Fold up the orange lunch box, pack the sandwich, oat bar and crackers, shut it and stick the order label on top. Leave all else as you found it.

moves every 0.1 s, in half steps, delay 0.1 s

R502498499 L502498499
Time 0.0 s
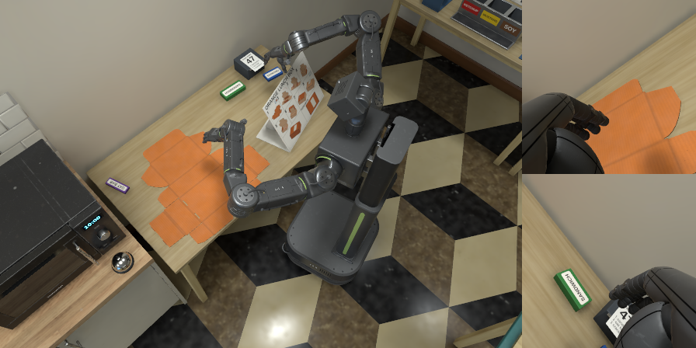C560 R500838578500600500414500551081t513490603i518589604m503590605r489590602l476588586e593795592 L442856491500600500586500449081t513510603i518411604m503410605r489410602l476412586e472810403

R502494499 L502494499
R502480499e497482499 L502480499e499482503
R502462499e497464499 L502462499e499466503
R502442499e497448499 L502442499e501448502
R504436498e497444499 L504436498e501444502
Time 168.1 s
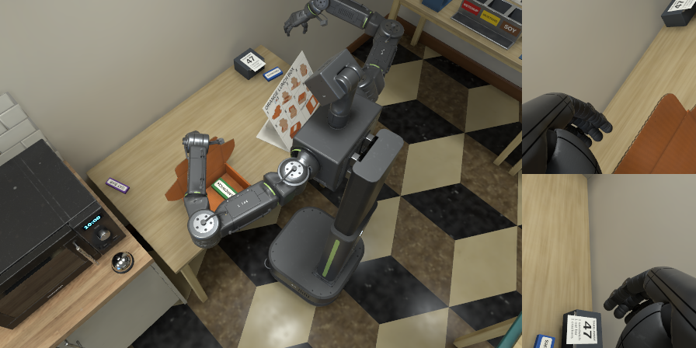C560 R523818608497598520401500485056t513505605i518574606m503574605r490574602l477576591e607783562 L429820461500600500542500409067t513500604i518421605m503421605r490421602l477421590e448778365

hold
hold
L502500499
hold
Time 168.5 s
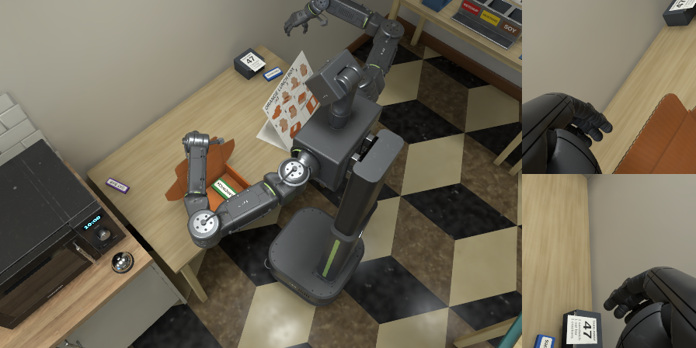C560 R523818608497598520401500485056t513505605i518574606m503574605r490574602l477576591e607783562 L429820461500600500543500410067t513500604i518421605m503421605r490421602l477421590e448778365

B500500498
B502500493
B504500485
B505499476
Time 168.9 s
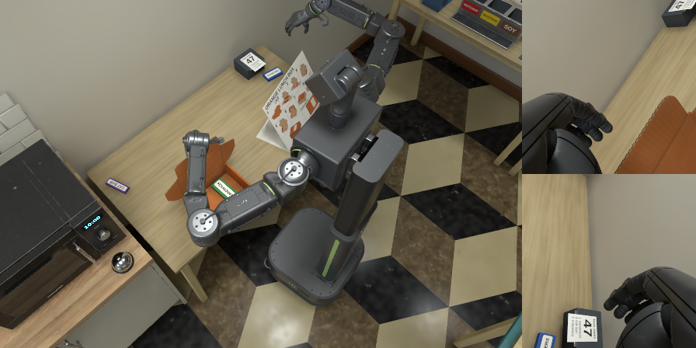C560 R526818608497598520401500487056t513505605i518574606m503574605r490574602l477576591e609783562 L429820464500600500541500409067t513500604i518421605m503421605r490421602l477421590e446778368

B507499468
B509499460
B511499453
B512498446
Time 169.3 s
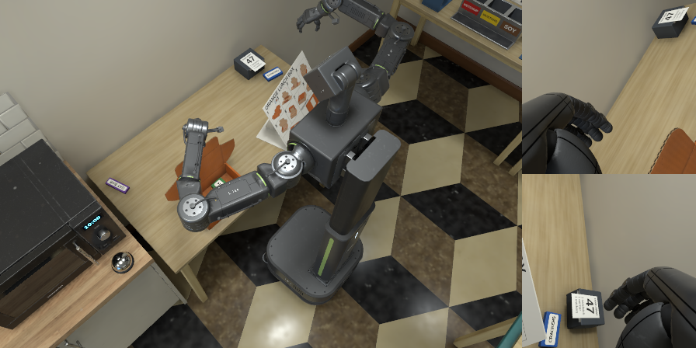C560 R539818613499598520400500496056t513505605i518574606m503574605r490574602l477576591e616783559 L430820477500600500533500406067t513500604i518421605m503421605r490421602l477421590e440778378

B513498439
B515497433
B516497428
B517497424
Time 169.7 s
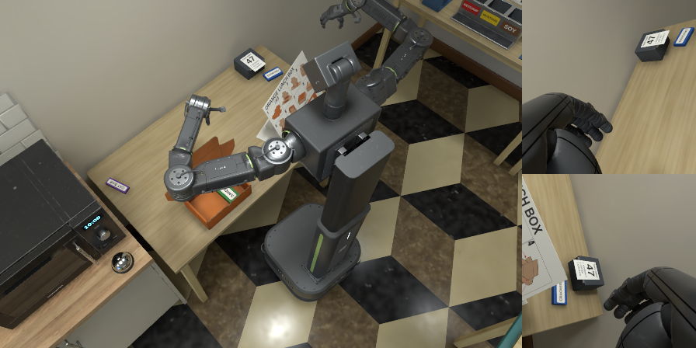C560 R566818617503598520401500514056t513505605i518574606m503574605r490574602l477576591e632783552 L434820504500600500516500401067t513500604i518421605m503421605r490421602l477421590e427778402

B518497419
B519497416
B519497414
B519496413
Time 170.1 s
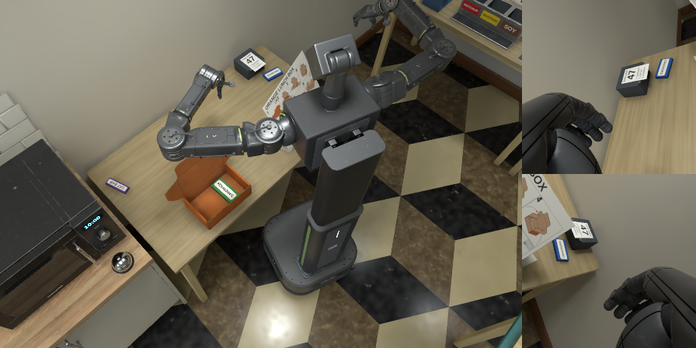C560 R602818616507598519407500536056t513505605i518574606m503574605r490574602l477576591e650783538 L447820536500600500492500400067t513500604i518421605m503421605r490421602l477421590e417778438

B519496411
B519496411
B519497412
B519497415
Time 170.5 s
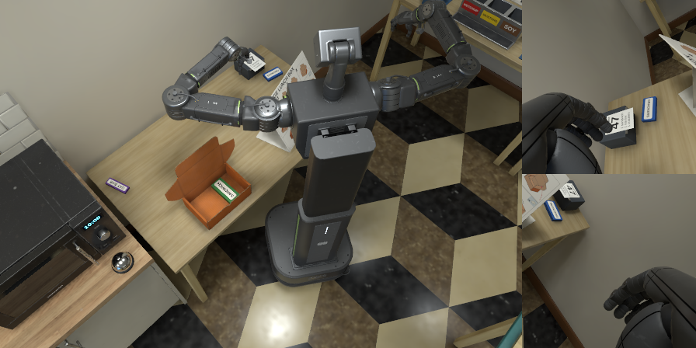C560 R644818604512598516421500561056t513505605i518574606m503574605r490574602l477576591e670783512 L473820570500600500465500406067t513500604i518421605m503421605r490421602l477421590e417778489

B519497417
B518497420
B517497424
B516497429
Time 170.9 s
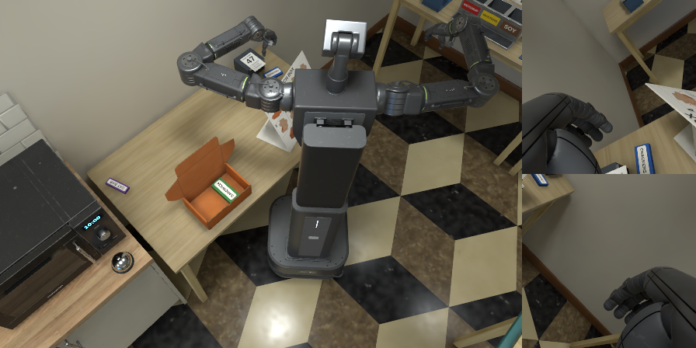C560 R671818588515598513435500576056t513505605i518574606m503574605r490574602l477576591e677783495 L497820589500600500446500416067t513500604i518421605m503421605r490421602l477421590e424778518

B515497434
B513498440
B511499447
B510499454
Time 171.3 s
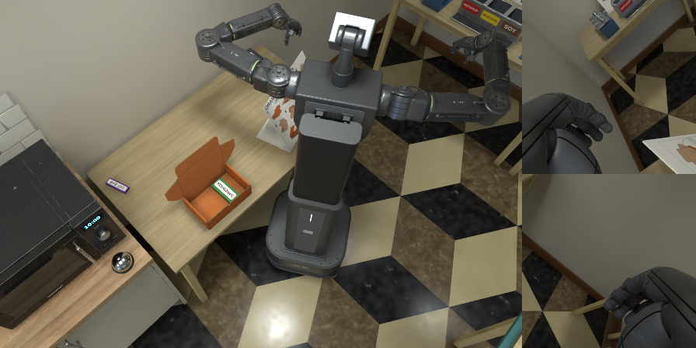C560 R692818569517598510450500586056t513505605i518574606m503574605r490574602l477576591e681783476 L521820602500600500432500427067t513500604i518421605m503421605r490421602l477421590e437778546

B509499461
B507499469
B505499477
B503499486
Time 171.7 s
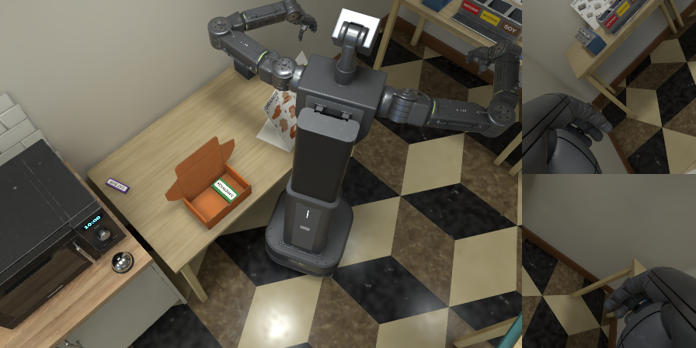C560 R702818557518598508459500591056t513505605i518574606m503574605r490574602l477576591e681783464 L536820608500600500425500434067t513500604i518421605m503421605r490421602l477421590e448778562

hold
hold
hold
hold
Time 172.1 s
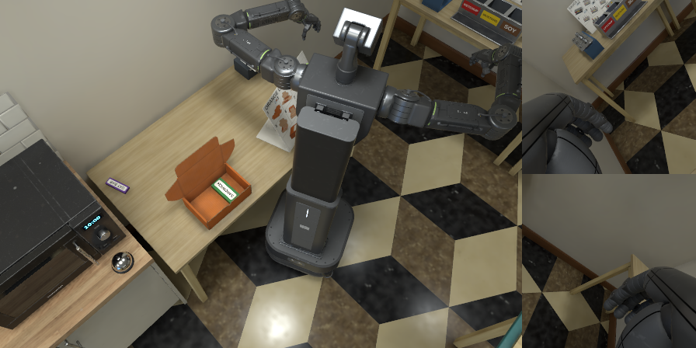C560 R704818554519598508461500592056t513505605i518574606m503574605r490574602l477576591e681783461 L538820608500600500423500436067t513500604i518421605m503421605r490421602l477421590e450778565

hold
hold
hold
hold
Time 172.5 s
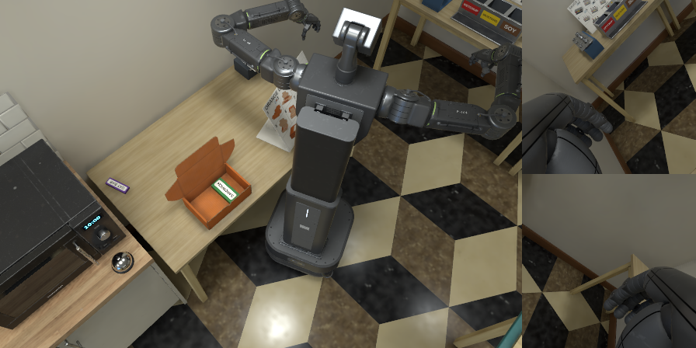C560 R704818555519598508461500592056t513505605i518574606m503574605r490574602l477576591e681783461 L538820608500600500423500436067t513500604i518421605m503421605r490421602l477421590e450778565

hold
L466506517499480498500
L435514536499460498500
L409522552498444496500
L401528558498438496500
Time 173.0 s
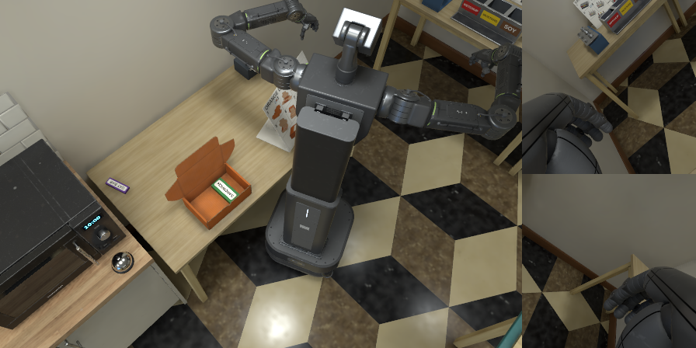C560 R704818554519598508461500592056t513505605i518574606m503574605r490574602l477576591e681783461 L535821610501600499429500430067t513500604i518421605m503421605r490421602l477421590e449778564

L404534559498436496500
L409538556498434496500
L418544554499434498500
L423548552499434498500
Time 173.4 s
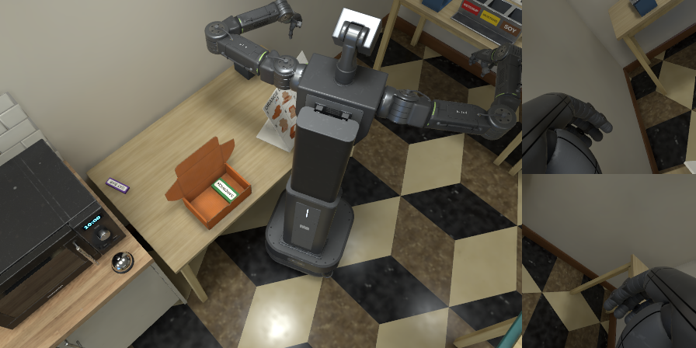C560 R704818554519598508461500592056t513505605i518574606m503574605r490574602l477576591e681783461 L520826619503600498456500410067t513500604i518421605m503421605r490421602l477421590e445780558

L434560551501434497500
L445576547501434497500
L458598545502434499500
L468620543500434500500e541526551
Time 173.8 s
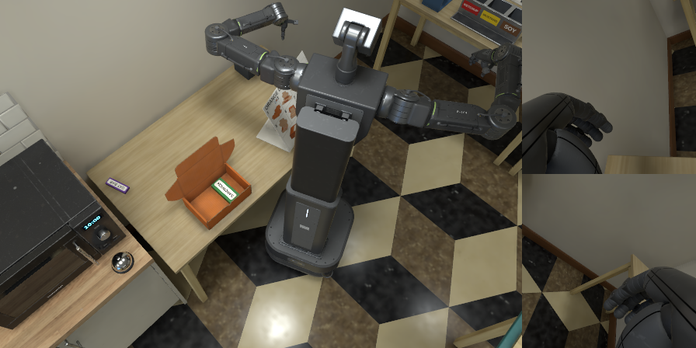C560 R704818554519598508461500592056t513505605i518574606m503574605r490574602l477576591e681783461 L509835628506600499491500400067t513500604i518421605m503421605r490421602l477421590e445781558

L475636539501434502500e552534559
L480646532501434502500e563542565
L486652522501436502500e569552562
L491656513503438501500
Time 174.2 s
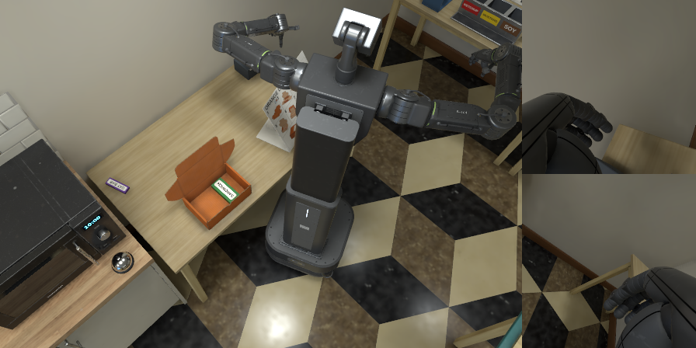C560 R704818555519598508461500592056t513505605i518574606m503574605r490574602l477576591e681783461 L505855635506600500526499404067t513500604i518421605m503421605r490421602l477421590e452786566

L496658504503450501500
L497652499503464501500
L498612496501478502500
L500566496
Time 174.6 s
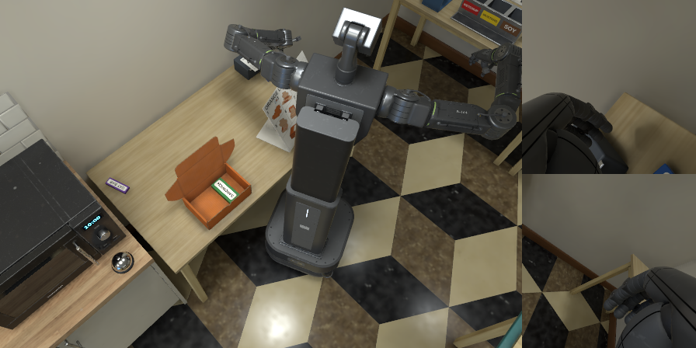C560 R704818554519598508461500592056t513505605i518574606m503574605r490574602l477576591e681783461 L503879637505600503553500415067t513500604i518421605m503421605r490421602l477421590e462796574

hold
hold
L499500498
hold
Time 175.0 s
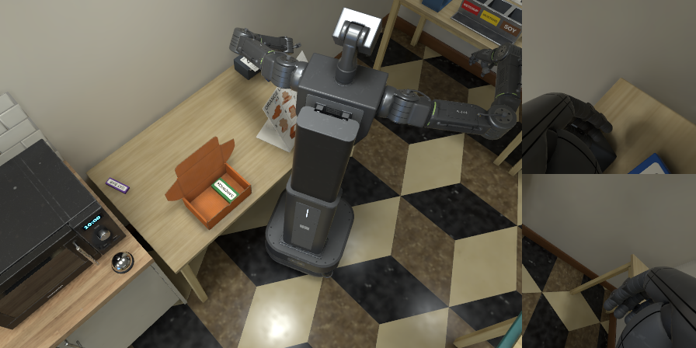C560 R704818554519598508461500592056t513505605i518574606m503574605r490574602l477576591e681783461 L503888636504600503557500418067t513500604i518421605m503421605r490421602l477421590e466801576

hold
hold
L500498500
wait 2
L503522501496496496500
L505546502492494493500e531520514
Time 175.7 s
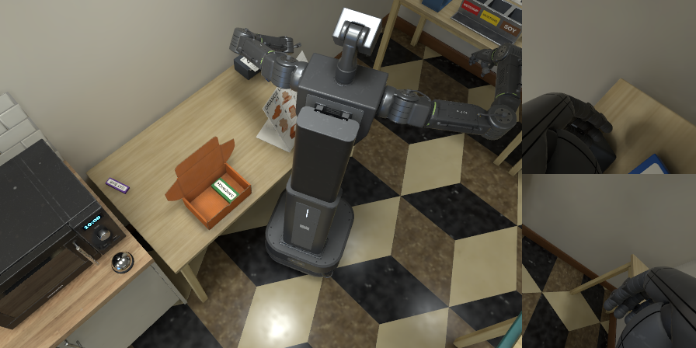C560 R704818554519598508461500592056t513505605i518574606m503574605r490574602l477576591e681783461 L504887637504600503557500418067t513500604i518421605m503421605r490421602l477421590e466801576

L505566502
L501572502496496497500
L500572500503498501500
L499568498
